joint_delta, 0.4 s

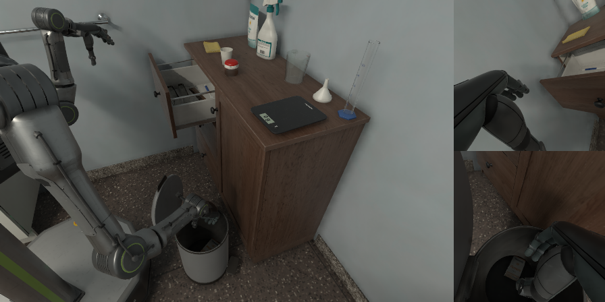R joints -12 21 82 29 -47 10, 371 -433 355, -19 23 -95, 93 -26 -25, 47, tips 18 24 148, 26 88 150, 5 88 149, -15 88 145, -33 90 130. L joints 40 -11 128 -25 -110 -4, 643 145 950, 32 9 -94, -95 -4 -32, 114, tips 18 13 147, 25 -124 148, 5 -125 149, -15 -125 145, -33 -123 122. Torso joints 602. Camera -158 -796 1357, 68 29 -67, 39 -92 0

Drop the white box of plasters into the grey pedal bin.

R446558687483383595501t500499500i500500500l500500500 L500500500500500500500
